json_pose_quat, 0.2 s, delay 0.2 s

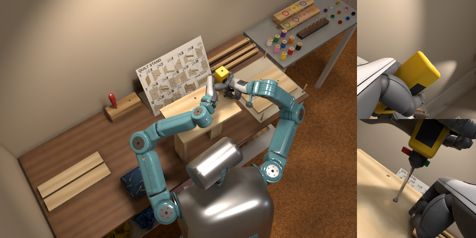R 478 -180 1186, 16 32 -93, 90 33 27, 0, tips 21 44 80, 17 50 125, 6 44 74. L 473 -178 1340, 13 -99 6, -99 -13 0, 0, tips 17 -39 119, 21 -52 121, 5 -42 119. Base. Camera -243 285 2397, 48 -16 -86, -34 -94 -2
{"right": {"position": [0.478, -0.180, 1.186], "rotation": [0.021, -0.549, -0.816, -0.181], "gripper": 0.000, "thumb": [0.021, 0.044, 0.080], "index": [0.017, 0.050, 0.125], "middle": [0.006, 0.044, 0.074]}, "left": {"position": [0.473, -0.178, 1.340], "rotation": [0.478, 0.517, -0.452, 0.548], "gripper": 0.000, "thumb": [0.017, -0.039, 0.119], "index": [0.021, -0.052, 0.121], "middle": [0.005, -0.042, 0.119]}, "base": [0.000, 0.000, 0.000]}

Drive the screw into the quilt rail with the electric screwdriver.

{"right": {"position": [0.483, -0.179, 1.171], "rotation": [0.026, -0.548, -0.819, -0.169], "thumb": [0.022, 0.044, 0.081], "index": [0.016, 0.059, 0.127]}, "left": {"position": [0.478, -0.181, 1.325], "rotation": [0.499, 0.510, -0.448, 0.538], "thumb": [0.020, -0.064, 0.106], "index": [0.020, -0.032, 0.112], "middle": [0.005, -0.039, 0.118]}}
